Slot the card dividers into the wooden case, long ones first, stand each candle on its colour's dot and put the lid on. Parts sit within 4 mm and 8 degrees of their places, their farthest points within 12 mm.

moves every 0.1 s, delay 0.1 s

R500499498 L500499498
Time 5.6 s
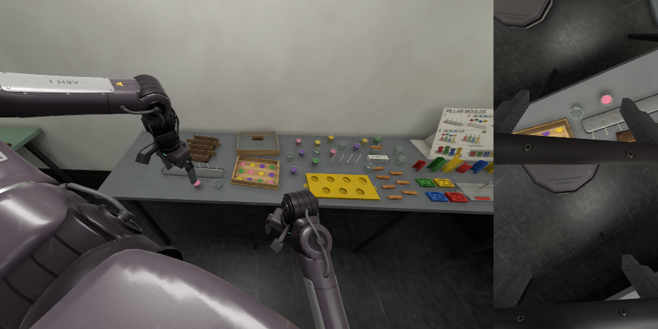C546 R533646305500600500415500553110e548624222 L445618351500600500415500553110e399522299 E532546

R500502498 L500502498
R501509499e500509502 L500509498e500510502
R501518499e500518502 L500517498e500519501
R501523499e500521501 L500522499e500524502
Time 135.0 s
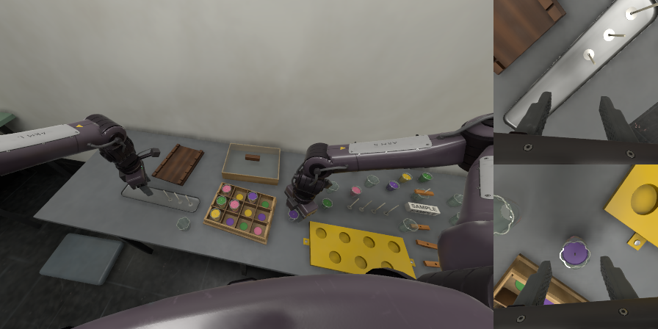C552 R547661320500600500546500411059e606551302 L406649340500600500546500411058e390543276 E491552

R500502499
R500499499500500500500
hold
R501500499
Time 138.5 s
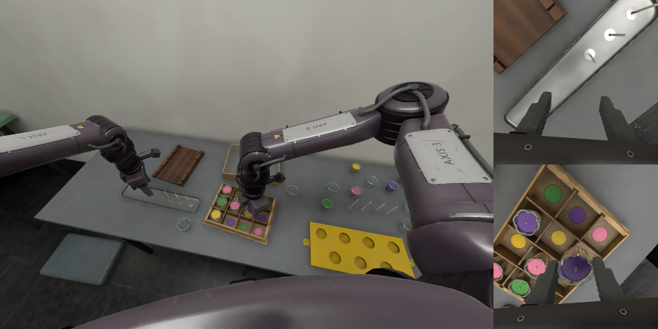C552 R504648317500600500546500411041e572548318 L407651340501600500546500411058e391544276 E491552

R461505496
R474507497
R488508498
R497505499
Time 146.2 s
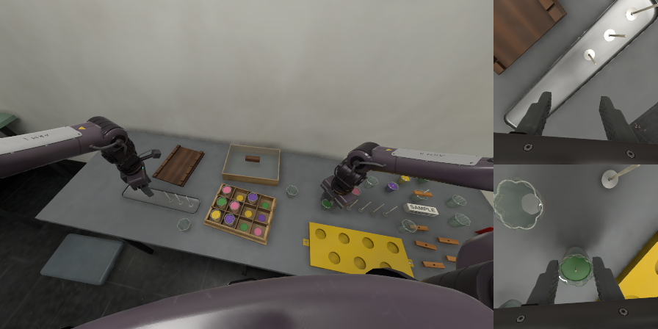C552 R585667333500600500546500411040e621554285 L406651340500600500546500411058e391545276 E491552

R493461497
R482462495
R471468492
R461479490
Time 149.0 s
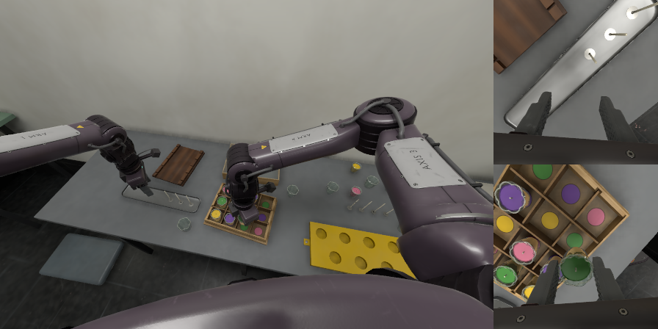C552 R500651311500600500547500412040e568555319 L407650340501600500546500411058e391544276 E491552

hold
hold
R501507500500501500500
R501517501
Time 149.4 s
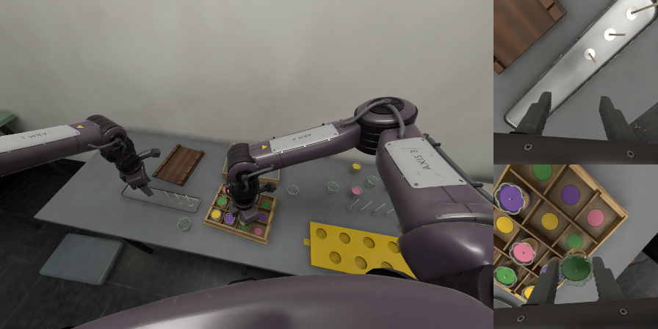C552 R500651311500600500547500412040e568555319 L407650340501600500546500411058e391544276 E491552

R501528500
R501533500
R501526499e494513498
R501515499e495506499
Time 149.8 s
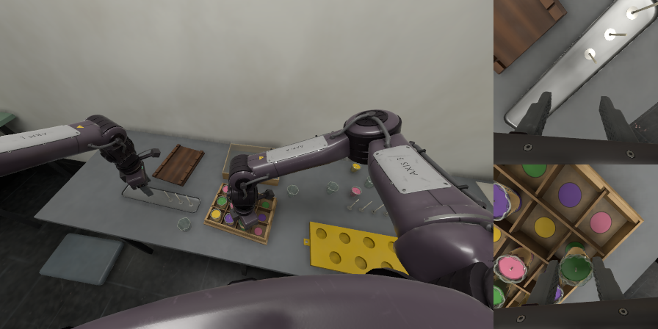C552 R500664311500600500546500411040e567562318 L407650340501600500546500411058e391544276 E491552

R501506499
hold
R501500499
hold
R501500499500500500518
hold
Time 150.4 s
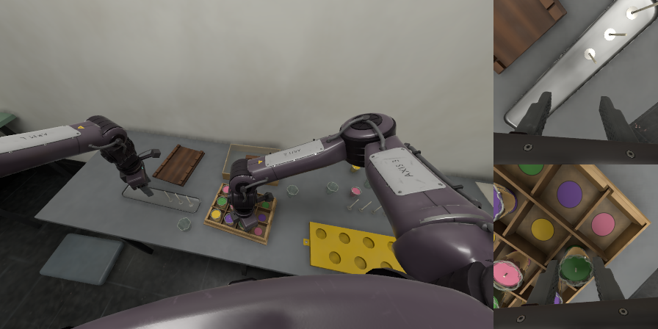C552 R500667311500600500546500411040e566564318 L407651340501600500546500411058e391544276 E491552

hold
hold
hold
hold
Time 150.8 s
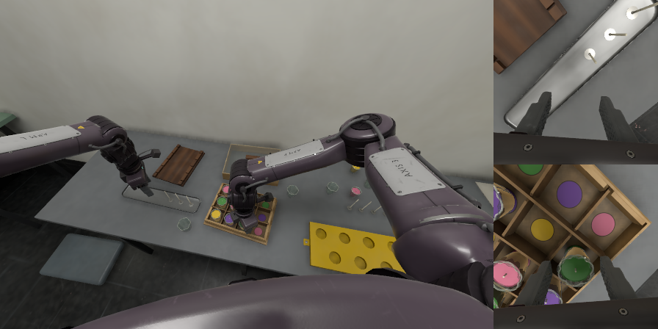C552 R500667311500600500546500411058e566564318 L407651340501600500546500411058e391544276 E491552

R501498499
R501492499
R502485499
R504475500
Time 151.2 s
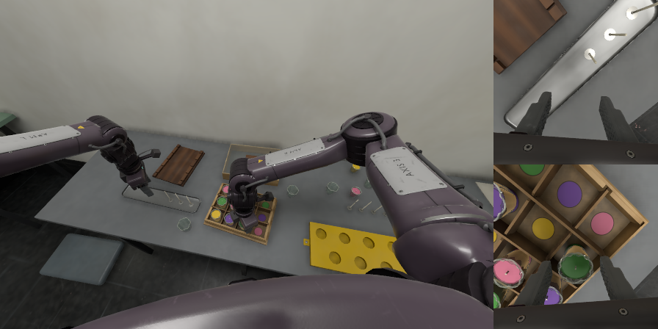C552 R500665311500600500547500411058e566563318 L407651340501600500546500411058e391544276 E491552

R508468501
R520470505
R534478509500499500500
R544488512e541484490
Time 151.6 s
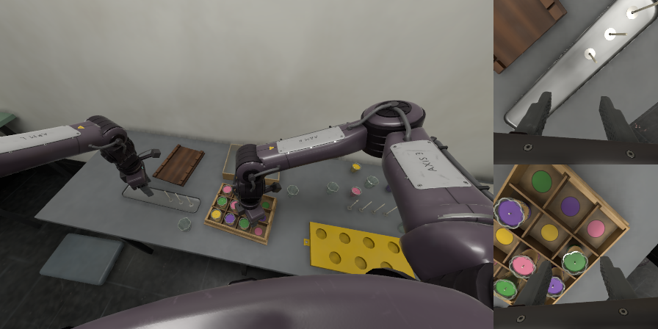C552 R507653313500600500547500412058e573556318 L407651340501600500546500411058e392544276 E491552

R548495513500498500500
R549498513500497500500
R549500513500496500500
R549500513500496500500
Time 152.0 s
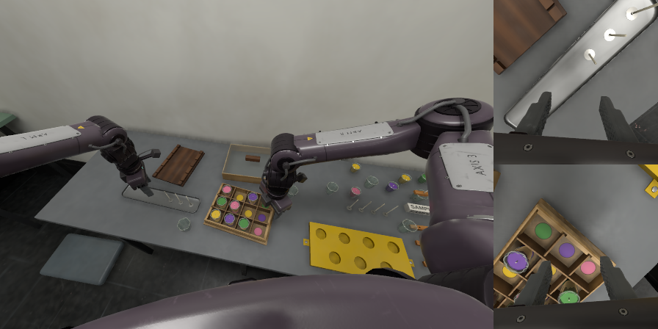C552 R527651320500600500550500413058e592551312 L407651340501600500546500411058e391544276 E491552

R549499513500496500500
R549500514500496499500
R549500514500496499500e525495476
R548499513500496500500e522495477
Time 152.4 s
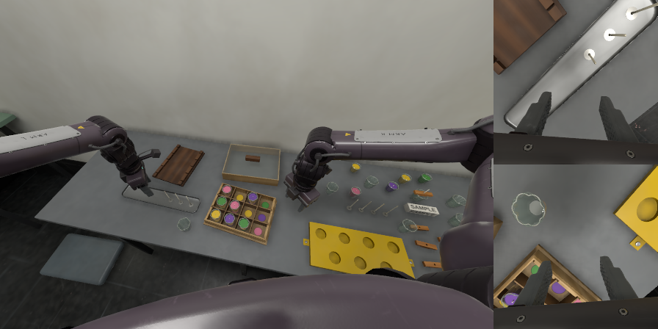C552 R549651326500600500555500417058e608550300 L406651340500600500546500411058e391544276 E491552

R548499513500497500500e519497478
R549500514501497499500
R548500514501496499500
R548499513500496500500
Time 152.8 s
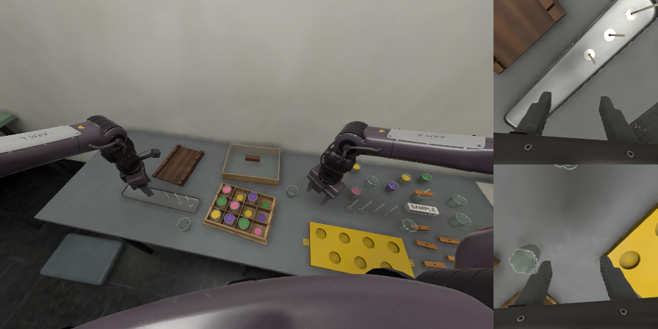C552 R570651333500600500560500420058e618548289 L406651340500600500546500411058e391544276 E491552

R548499513500496500500
R548499513500496500500
R548499513500496499500
R548499514500497499500e500497499
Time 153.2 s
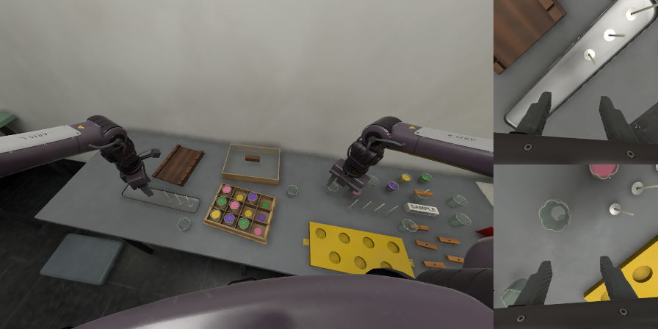C552 R592651340499600500565500424058e623549281 L406651340500600500546500411058e391544276 E491552

R547499513500498500500
R545499513501498500500
R541500511
R530499508
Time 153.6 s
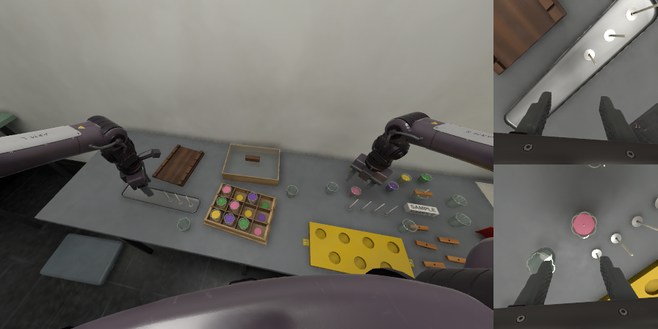C552 R613651346499600500567500426058e624549280 L406651340500600500546500411058e391544276 E491552

R518498504
R508498501
hold
hold
